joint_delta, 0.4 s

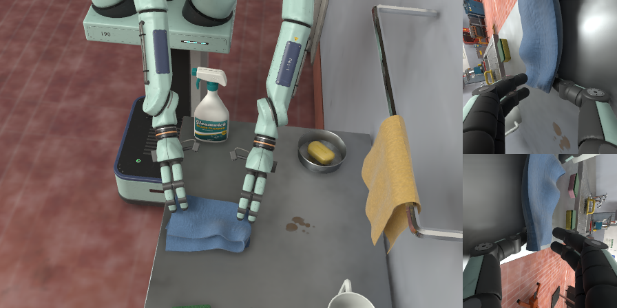R joints -46 79 -34 75 2 -14 38, 823 176 926, 76 29 -58, 61 1 80, 44, tips 0 -34 176, 15 33 178, -15 33 178. L joints 27 52 11 89 -26 -12 -6, 831 360 925, 77 -15 -63, -63 3 -78, 45, tips 0 35 177, 15 -32 178, -15 -32 178. Torso joints 583. Camera 1562 323 2033, -64 -2 -77, -8 100 5

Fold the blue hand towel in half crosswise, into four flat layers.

R516463502572466442531501t500500500i500500500m500500500 L581503572484430541487499t500499499i500500500m500499500
